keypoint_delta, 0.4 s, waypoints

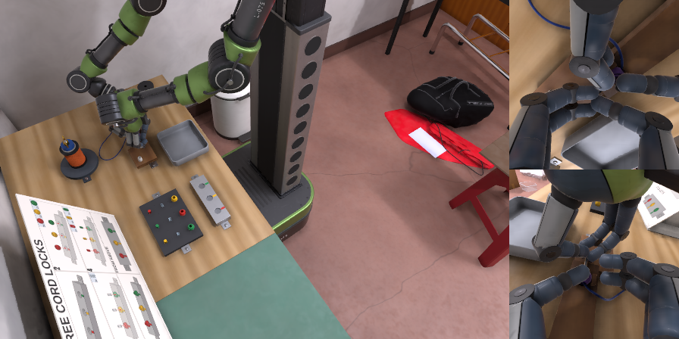R -386 967 793, 48 42 -77, -72 -31 -62, 11, tips 0 -14 129, 12 14 131, -12 14 130. L -359 985 775, 0 100 0, 26 0 97, 0, tips 0 5 128, 12 -4 131, -12 -4 130. Base. Camera 1018, 0 83 56, 100 0 0

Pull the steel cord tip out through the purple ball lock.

R501504499504501504495497496t500493504i500500500m500500500 L514483481489499505490499505t500499499i500502499m500502499 B500500500
